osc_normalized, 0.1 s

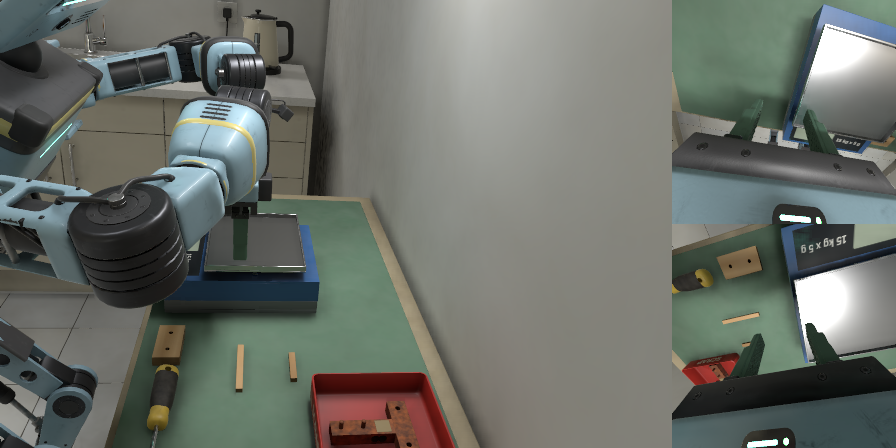R 469 -131 968, 0 1 -100, 1 100 1, 58. L 470 138 967, 1 0 -100, -1 -100 0, 58. Base. Camera 468 -926 1393, 17 88 -43, 99 -14 9

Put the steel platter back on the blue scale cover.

[-0.059, -0.098, 0.063, -0.004, 0.003, 0.000, -0.28, -0.053, 0.100, 0.065, -0.001, 0.004, 0.000, -0.28, 0.000, 0.000, 0.000]
